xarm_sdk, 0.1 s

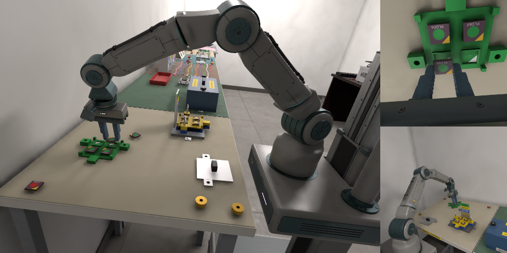R 662 39 40, 0 -24 -97, 100 0 0, 27. Camera 402 645 393, 2 -90 -43, -99 -7 10
arm.set_servo_cartesian([661.8, 38.7, 39.6, -179.9, 13.8, 90.1])
arm.set_gripper_position(209)

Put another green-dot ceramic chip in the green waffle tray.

arm.set_servo_cartesian([660.8, 39.5, 27.2, -179.9, 13.8, 90.0])
arm.set_gripper_position(179)
